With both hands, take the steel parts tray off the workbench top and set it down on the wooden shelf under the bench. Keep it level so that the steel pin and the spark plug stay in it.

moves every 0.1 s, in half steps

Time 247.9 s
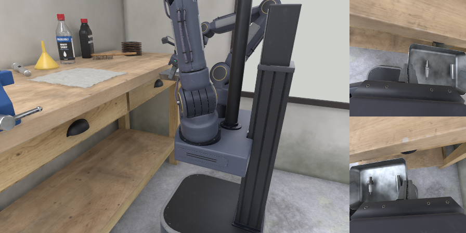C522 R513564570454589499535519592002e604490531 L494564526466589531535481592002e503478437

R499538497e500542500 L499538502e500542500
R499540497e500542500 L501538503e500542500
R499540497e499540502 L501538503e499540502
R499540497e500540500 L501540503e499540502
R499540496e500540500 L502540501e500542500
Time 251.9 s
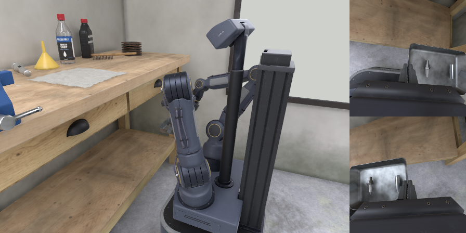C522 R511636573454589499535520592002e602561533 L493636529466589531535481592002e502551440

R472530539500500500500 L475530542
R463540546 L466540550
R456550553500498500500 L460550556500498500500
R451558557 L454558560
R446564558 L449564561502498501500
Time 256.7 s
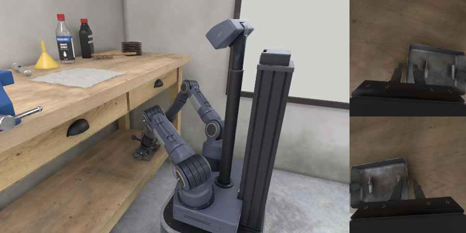C522 R461710624454589497532520593028e523594596 L444710579465589530531481593028e476604505

R520464498500500500540 L515464486500500500540
R532448498501500498540 L524448481499500497540
R549440494498498493540 L543440475498502493540
R566444487496496488540 L560444468496504488540
R577458478494496485540 L573458466494504485540
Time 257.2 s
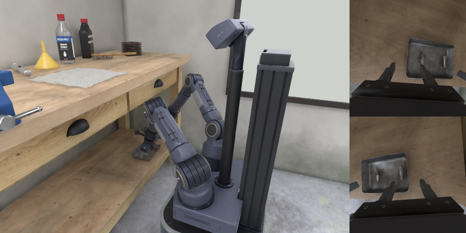C522 R472697623458591495531520593068e530582591 L453698574470591529531481593074e478591499

R583470474494498485540 L579472466494502485536
R573482472496498488540 L574482470496502488500
R561488477497498490536 L561488477496502492500e508478488
R542494483 L544494483499500496500
R527496490 L527496490499500497500
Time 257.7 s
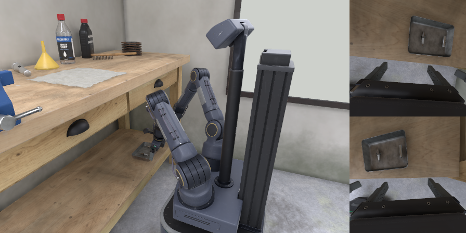C522 R490693617467594491532520593110e537574586 L470693567478594527531480593110e482583495

R512496496 L513498494
hold
hold
hold
hold
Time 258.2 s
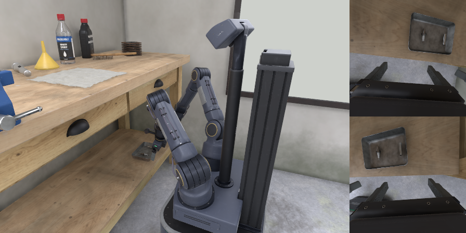C522 R491693616467594491532520593110e538573586 L472693566479594526531481593110e482582495

hold
hold
hold
hold
hold
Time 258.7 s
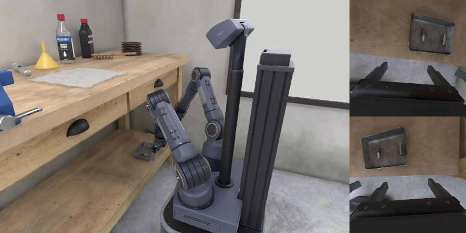C522 R491693616467594491532520593110e538573586 L472693566479594526531481593110e482582495

done
